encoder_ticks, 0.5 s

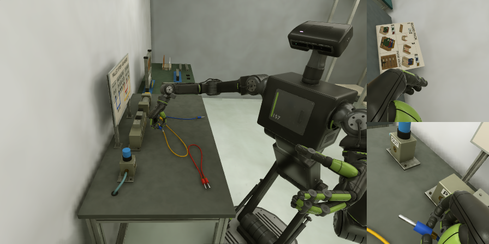R joints 4 69 4 84 89 -65 -4, 443 -490 925, -10 33 -94, 100 1 -10, 2, tips 18 35 106, 18 59 107, 6 45 62, -10 43 56, -22 42 51. L joints 29 24 21 131 46 -77 103, 500 276 1261, 64 -76 13, -76 -60 25, 96, tips 15 12 123, 21 -106 124, 4 -106 125, -13 -107 122, -28 -104 102. Torso joints 453. Base. Camera 874 415 1540, -47 -73 -49, -85 52 4
2090,2829,2088,3006,3060,1306,2007,2,18,35,106,18,59,107,6,45,62,-10,43,56,-22,42,51,2383,2320,2285,3537,2568,1168,3221,96,15,12,123,21,-106,124,4,-106,125,-13,-107,122,-28,-104,102,453,0,0,2048

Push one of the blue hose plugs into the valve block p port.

2179,2806,1983,3084,2845,1334,2412,0,20,56,93,23,39,93,6,45,62,-10,43,55,-22,42,51,2383,2321,2286,3537,2569,1167,3221,96,15,12,123,21,-106,124,4,-106,125,-13,-107,122,-28,-104,102,453,0,0,2048
